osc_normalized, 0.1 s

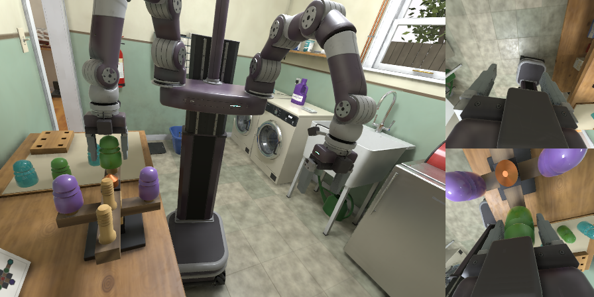R 354 -329 1016, 8 2 -100, 19 -98 -1, 69. L 515 251 1039, 0 0 -100, 0 -100 0, 94. Base. Camera 915 -133 1351, -87 21 -45, 16 98 15

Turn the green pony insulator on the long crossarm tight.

[-0.006, 0.001, 0.002, -0.030, -0.008, 0.340, -0.41, 0.000, 0.000, 0.000, 0.000, 0.000, 0.000, -1.00, 0.000, 0.000, 0.000]
